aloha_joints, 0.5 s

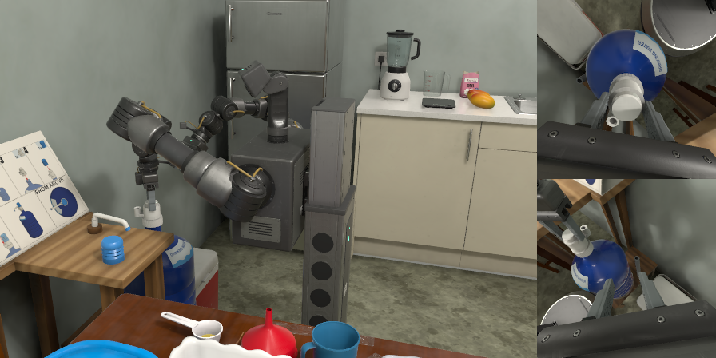R joints 107 67 -94 126 -51 7 -79, 506 -250 852, 40 58 -71, 83 -56 0, 41. L joints 118 -3 -110 91 -67 28 40, 493 -11 796, 0 0 -100, -57 82 0, 55. Torso joints 486. Base. Camera -359 1429 1458, 28 -90 -33, -96 -29 1
[2.058, -0.052, -1.926, 1.593, -1.178, 0.482, 0.693, 0.50, 1.874, 1.162, -1.640, 2.195, -0.882, 0.123, -1.384, 0.37, 0.486, 0.000, 0.000, 0.000]

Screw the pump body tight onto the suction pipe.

[2.147, -0.086, -2.065, 1.619, -1.000, 0.552, -0.196, 0.45, 1.877, 1.161, -1.639, 2.193, -0.884, 0.126, -1.383, 0.37, 0.485, 0.000, 0.000, 0.000]
